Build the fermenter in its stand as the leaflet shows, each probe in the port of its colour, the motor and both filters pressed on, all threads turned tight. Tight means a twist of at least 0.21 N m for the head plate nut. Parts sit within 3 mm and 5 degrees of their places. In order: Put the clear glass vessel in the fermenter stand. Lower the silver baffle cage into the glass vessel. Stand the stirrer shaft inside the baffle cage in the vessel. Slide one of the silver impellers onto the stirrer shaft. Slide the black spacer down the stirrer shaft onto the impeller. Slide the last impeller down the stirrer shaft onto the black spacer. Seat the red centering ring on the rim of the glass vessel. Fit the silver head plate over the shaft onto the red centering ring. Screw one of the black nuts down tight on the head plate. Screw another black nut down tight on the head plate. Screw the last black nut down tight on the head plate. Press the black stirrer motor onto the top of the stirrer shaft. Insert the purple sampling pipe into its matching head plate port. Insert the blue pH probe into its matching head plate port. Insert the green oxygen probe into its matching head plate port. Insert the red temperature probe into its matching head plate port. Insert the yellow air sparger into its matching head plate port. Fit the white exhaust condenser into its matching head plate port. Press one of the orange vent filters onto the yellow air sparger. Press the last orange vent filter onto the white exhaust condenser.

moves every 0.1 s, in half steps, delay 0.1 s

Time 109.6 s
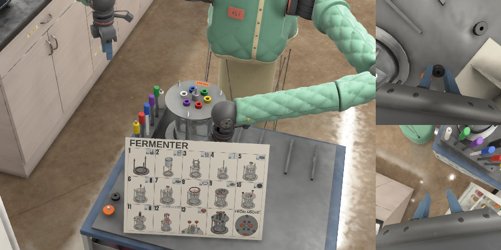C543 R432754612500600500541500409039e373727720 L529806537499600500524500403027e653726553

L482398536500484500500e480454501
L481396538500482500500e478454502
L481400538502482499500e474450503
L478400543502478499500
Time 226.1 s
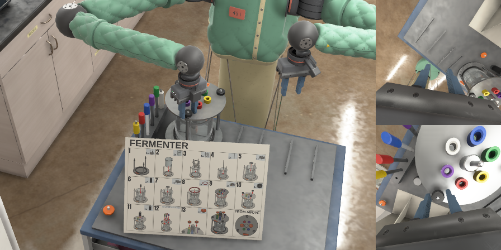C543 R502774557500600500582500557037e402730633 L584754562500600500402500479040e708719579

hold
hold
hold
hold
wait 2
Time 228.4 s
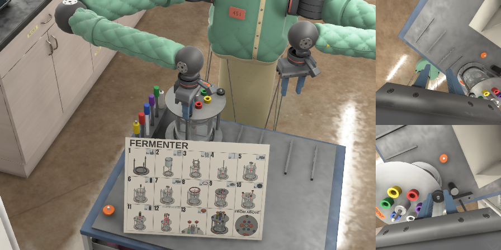C543 R502774557500600500452500412026e402725634 L584754562500600500402500479040e708718579

R499498504500604500500e508496492
R499498504500604500500
R499498504500604500500
R499498504500604500500e508496492
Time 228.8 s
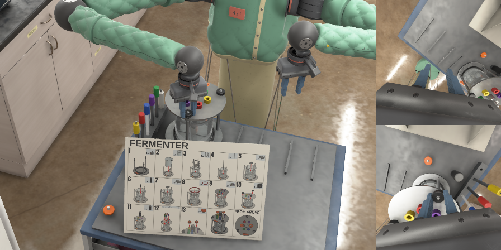C543 R502774557500600500402500481026e402723634 L584754562500600500402500479040e708718579

R499498504500602500500
R499498504500604500500
R499498504500604500500e508496492
R499498504500602500500
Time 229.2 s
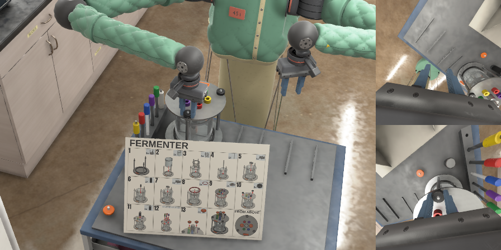C543 R502774557500600500412500548026e402722634 L584754562500600500402500479040e708718579

R501498504500604500500
R501498504500602500500e505492495
R501498504500604500500
R501498504500594500511
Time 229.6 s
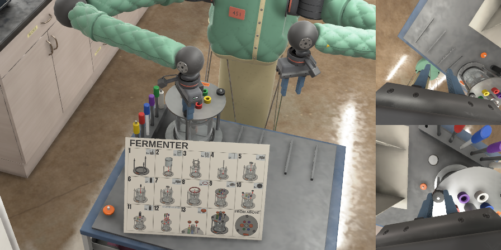C543 R502774557500600500472500596026e402719635 L584754562500600500402500479040e708719579

R501498504500558500500
R499496504500520500500
R499496502
R499496502500492500500
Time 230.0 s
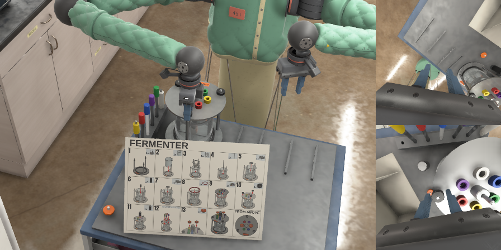C543 R502774557500600500518500598037e402718635 L584754562500600500402500479040e708719579

R499498502500456500500
R499498502500418500500e504510493
R499498502500398500500
R499496502500396500500
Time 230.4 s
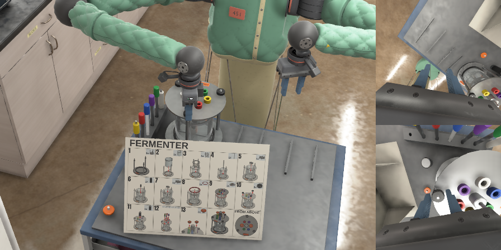C543 R502774557500600500486500599037e402719634 L584754562500600500402500479040e708719579

R499498504500398500500
R499498502500396500500e502516493
R499498502500396500500
R499498502500398500500
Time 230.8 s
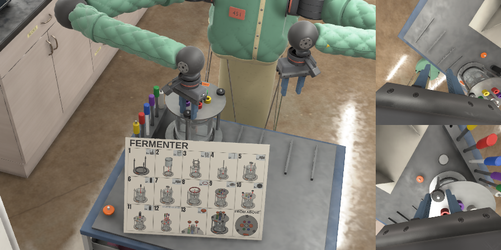C543 R502774557500600500420500560037e402721634 L584754562500600500402500479040e708719579

R499498504500396500500e501514496
R499496502499396498500
R499496502500398500500
R499498502500398500500e504512493
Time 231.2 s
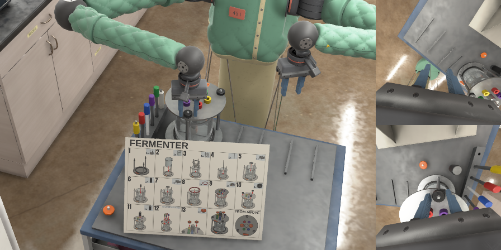C543 R502774557500600500401500485037e402723634 L584754562500600500402500479040e708719579

R499498502500396500500
R499498502500396500500
R499498504500398500500e506510492
R499498504500396500500
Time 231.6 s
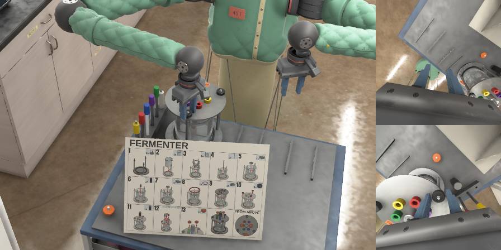C543 R502774557500600500440500420037e402725634 L584754562500600500402500479040e708719579

R499496502500398500500
R499498502500398500500
R499496502500398500500e506508492
R499498502500398500500
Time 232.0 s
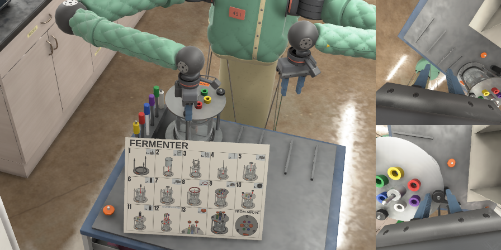C543 R502774557500600500525500403037e402727634 L584754562500600500402500479040e708719579

R499496502500398500500
R499498504500398500500
R499498504500396500500e506508492
R499498502500402500500
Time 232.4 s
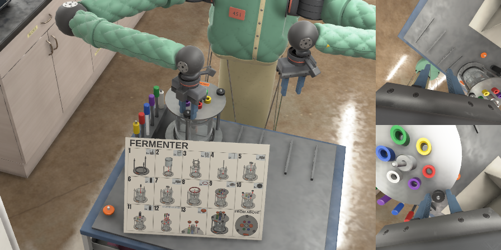C543 R502774557500600500580500440037e402728634 L584754562500600500402500479040e707719579

R499496502500442500500
R499498502500478500500
hold
R499498502500500500463
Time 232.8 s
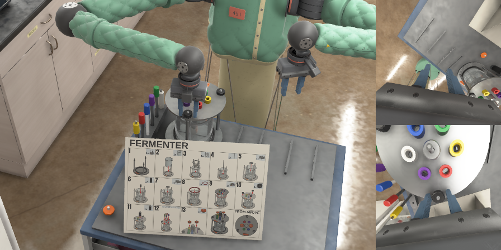C543 R502774557500600500598500483037e402729634 L584754562500600500402500479040e708719579

hold
hold
hold
hold
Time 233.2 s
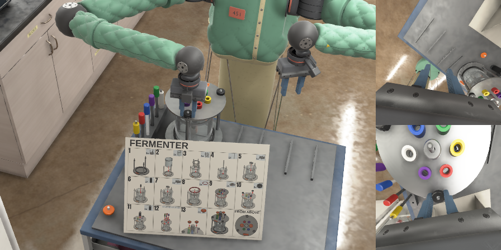C543 R502774557500600500599500483027e402729633 L584754562500600500402500479040e708719579

hold
R499496504500544500500
R499496504500586500500
R499496504500600500500e505496495
R499496504500602500500
